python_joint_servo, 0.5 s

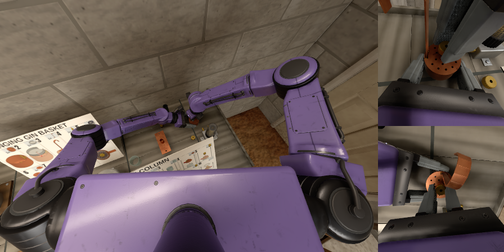R joints 97 15 49 96 -83 -56 -116, 475 -50 74, 16 3 -99, 57 -82 7, 22. L joints 51 29 86 76 -35 -28 95, 475 -41 24, 9 -85 -51, -100 -10 0, 66. Torso joints 819. Base. Head -2 66. Camera 110 -3 752, 41 -2 -91, -4 -100 0
right.servo_j([1.697, 0.269, 0.855, 1.684, -1.448, -0.971, -2.024])
right.gripper.move(0.022)
left.servo_j([0.896, 0.504, 1.496, 1.326, -0.618, -0.489, 1.659])
left.gripper.move(0.066)
torso.move(0.819)
base.move(0.000, 0.000, 0.000)
head.move(-0.041, 1.144)

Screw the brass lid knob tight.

right.servo_j([1.750, 0.222, 0.792, 1.686, -1.411, -0.908, -0.773])
right.gripper.move(0.019)
left.servo_j([0.900, 0.504, 1.493, 1.328, -0.620, -0.486, 1.664])
left.gripper.move(0.060)
torso.move(0.818)
